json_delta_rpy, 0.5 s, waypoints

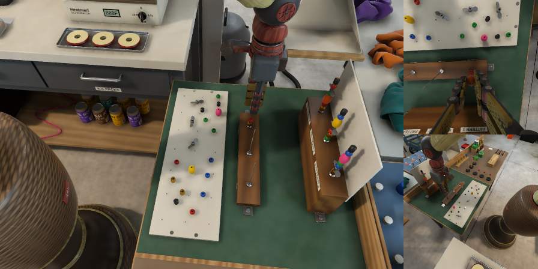R 721 91 107, 0 0 -100, 26 96 0, 16. Camera 514 -365 665, 9 57 -82, 99 -16 -1

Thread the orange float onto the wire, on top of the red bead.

{"arm": {"position": {"x": -0.5, "y": 0.4, "z": -33.1}, "rotation": {"roll": 0.0, "pitch": -0.2, "yaw": -0.1}, "grip": 0.10}}
